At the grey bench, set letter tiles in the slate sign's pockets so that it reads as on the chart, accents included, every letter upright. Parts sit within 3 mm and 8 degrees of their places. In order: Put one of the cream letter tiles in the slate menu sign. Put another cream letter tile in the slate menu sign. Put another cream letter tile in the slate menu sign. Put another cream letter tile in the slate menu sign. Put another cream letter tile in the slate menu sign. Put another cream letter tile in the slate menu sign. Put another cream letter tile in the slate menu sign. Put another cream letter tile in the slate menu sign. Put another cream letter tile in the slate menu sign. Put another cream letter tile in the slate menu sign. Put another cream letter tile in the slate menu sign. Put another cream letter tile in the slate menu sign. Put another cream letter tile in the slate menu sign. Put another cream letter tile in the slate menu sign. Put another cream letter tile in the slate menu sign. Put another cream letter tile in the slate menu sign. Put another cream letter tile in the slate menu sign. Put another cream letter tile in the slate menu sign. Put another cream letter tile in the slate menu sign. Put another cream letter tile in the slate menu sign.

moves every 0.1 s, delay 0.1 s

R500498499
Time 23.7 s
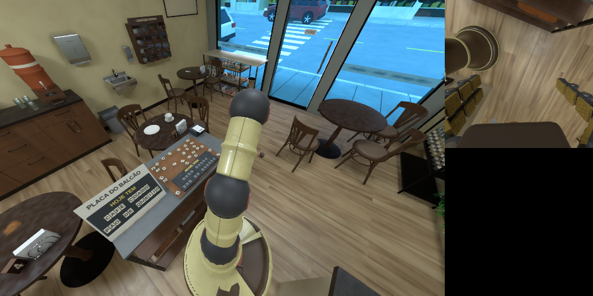C547 R537708394500600499528501596132e515557333 E426546

B500498499
B501494497
B501488493
B502482489
B502476486
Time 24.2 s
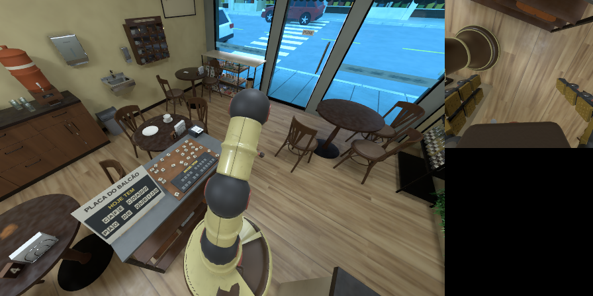C547 R538708395500600500528501596132e515557334 E426546

B502470483
R500499499 B503464480
B504460478
B503456475
B503453473
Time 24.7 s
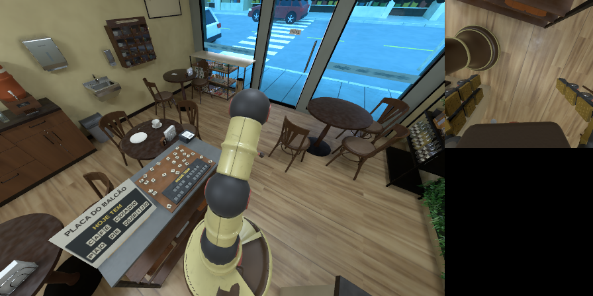C547 R537709394500600499528501596132e514557332 E426546

B504450472
B504447471
B504446470
B504446469
B504446469
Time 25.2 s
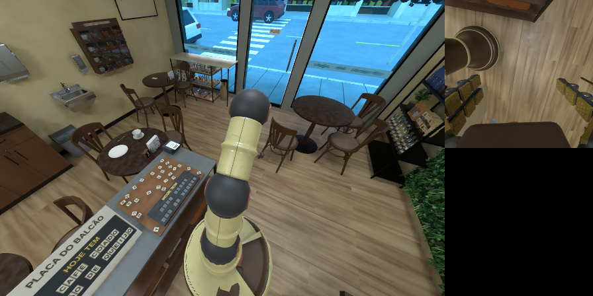C547 R537709394500600499528501596132e514557330 E426546

B504446470
B504448471
B503451472
B503454474
B503458476
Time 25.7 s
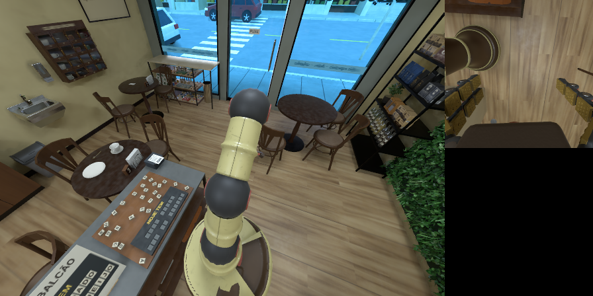C547 R537709393500600499528501596132e514557330 E426546

B503462478
B503467481
B503472484
B502478488
B501484491
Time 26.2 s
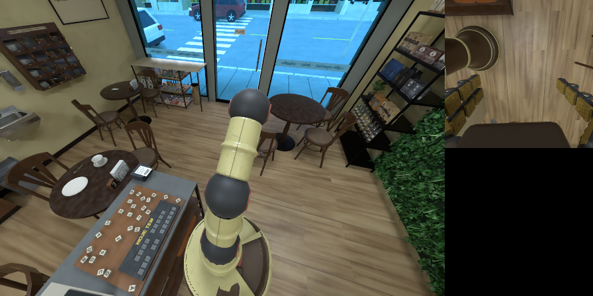C547 R537708393500600499528501596132e514556330 E426546

B501490494
hold
hold
hold
E508501
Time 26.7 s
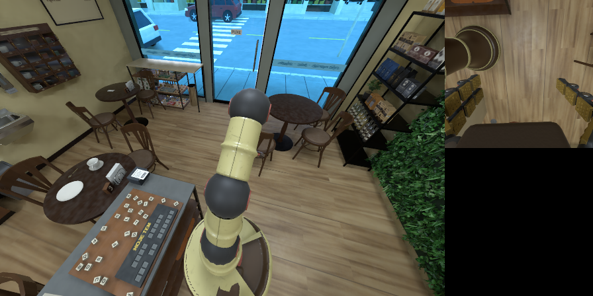C547 R537708393500600499528501596132e515556332 E426546

E529505
E560511
E593517
E622522
E642526
